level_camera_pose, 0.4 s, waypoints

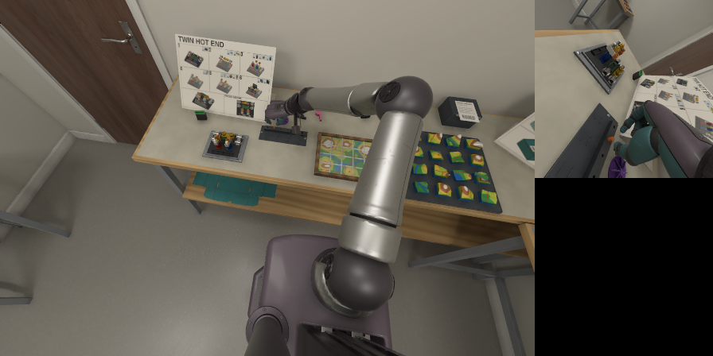R 29 735 655, 0 95 32, -99 -5 16, 8, tips 15 31 124, 15 64 126, 7 43 74, -10 40 66, -21 39 59. Base. Camera 791, 0 88 47, 100 0 0
R507684414500595532401495516008t500500500i500500500m500500500r500500500l500500500 B500500500

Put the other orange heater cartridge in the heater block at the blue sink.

R507689414499595531401494516008r500500499
